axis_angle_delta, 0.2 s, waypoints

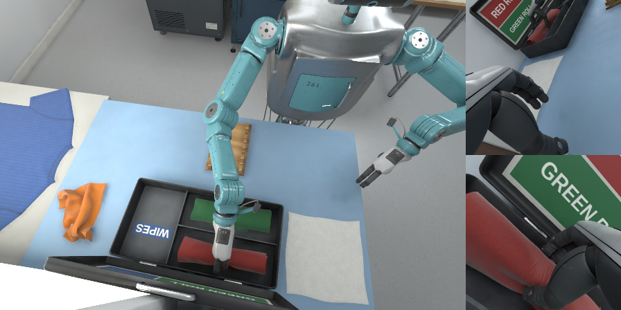R 743 -324 904, 24 -3 -97, 96 -13 24, 36, tips 15 19 124, 22 70 125, 4 71 126. L 457 143 947, 10 -10 -99, -70 70 -14, 60, tips 15 -9 124, 22 -84 126, 4 -84 125. Base. Camera 801 -317 1683, -46 0 -89, -6 100 3

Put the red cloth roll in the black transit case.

right position: -0.3 0.0 0.0; rotation: -0.11 0.99 0.00 1.8; gripper: 2.2; thumb: 0.3 3.7 -1.2; index: -0.2 -2.4 -0.8; middle: 0.0 -1.4 -0.5
left position: -0.1 0.0 0.0; rotation: -0.39 -0.92 0.02 0.1; thumb: 0.0 0.0 0.0; index: 0.0 0.0 0.0; middle: 0.0 -0.1 0.0
